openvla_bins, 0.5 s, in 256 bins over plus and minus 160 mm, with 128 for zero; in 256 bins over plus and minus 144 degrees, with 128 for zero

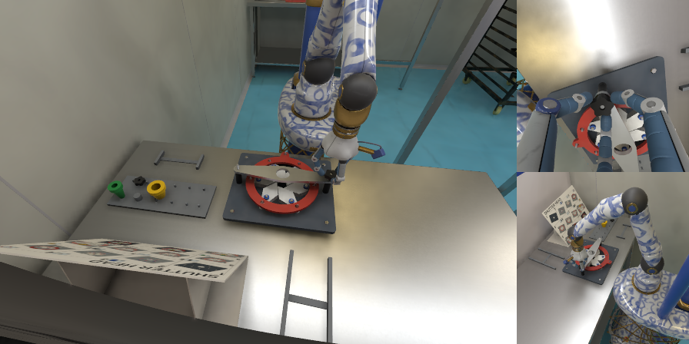R 209 5 676, 1 68 73, -85 39 -35, 33, tips 0 -26 146, 21 9 145, -19 17 145. Base. Camera 620, -1 -68 -73

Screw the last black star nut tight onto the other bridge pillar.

81 105 110 128 124 124 82 128 127 128 130 130 128 125 127 129 128 128 128
